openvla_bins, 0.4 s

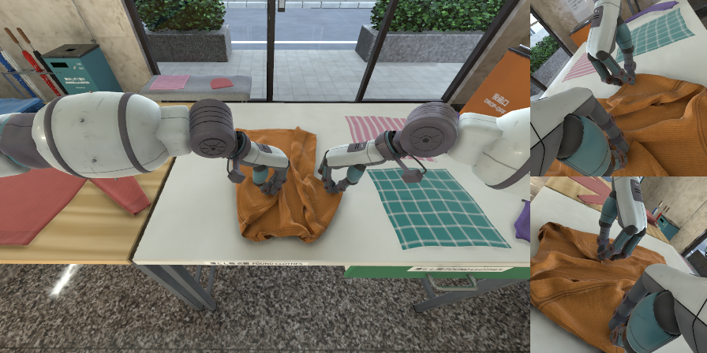R 193 30 574, -1 66 75, -87 -38 33, 0, tips 20 51 153, 30 65 155, 6 66 154. L 12 33 569, 0 67 74, -87 36 -34, 0, tips 21 -51 152, 31 -66 154, 5 -64 154. Base. Head 0 48. Camera 1275, 0 -67 -74

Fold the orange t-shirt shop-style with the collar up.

128 132 133 128 128 128 0 131 149 119 127 114 122 129 121 125 128 131 132 128 128 128 1 131 107 119 127 142 122 129 136 124 128 128 128 128 128
